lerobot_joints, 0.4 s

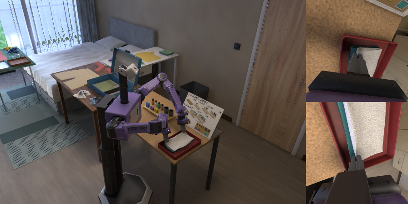R joints 99 -8 67 96 -67 -92 75, 373 97 889, 24 -15 -96, 80 -52 29, 4. L joints 128 57 27 116 -76 -46 -62, 488 272 890, 24 -16 -96, 80 -52 29, 4. Torso joints 774. Base. Camera 712 -1449 2207, -25 82 -51, 96 29 1
{"right_j1.pos": 99.4, "right_j2.pos": -8.5, "right_j3.pos": 67.2, "right_j4.pos": 95.8, "right_j5.pos": -67.4, "right_j6.pos": -92.2, "right_j7.pos": 75.1, "right_grip.pos": 4, "left_j1.pos": 128.3, "left_j2.pos": 56.9, "left_j3.pos": 27.1, "left_j4.pos": 115.5, "left_j5.pos": -76.2, "left_j6.pos": -45.8, "left_j7.pos": -61.9, "left_grip.pos": 4, "t1.pos": 774.4, "forward.pos": 0.0, "left.pos": 0.0, "turn_left.pos": 0.0}

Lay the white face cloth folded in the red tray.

{"right_j1.pos": 99.2, "right_j2.pos": -12.4, "right_j3.pos": 65.6, "right_j4.pos": 94.8, "right_j5.pos": -68.5, "right_j6.pos": -93.4, "right_j7.pos": 79.1, "right_grip.pos": 0, "left_j1.pos": 128.8, "left_j2.pos": 61.3, "left_j3.pos": 24.5, "left_j4.pos": 118.5, "left_j5.pos": -84.8, "left_j6.pos": -41.7, "left_j7.pos": -60.2, "left_grip.pos": 0, "t1.pos": 775.1, "forward.pos": 0.0, "left.pos": 0.0, "turn_left.pos": 0.0}
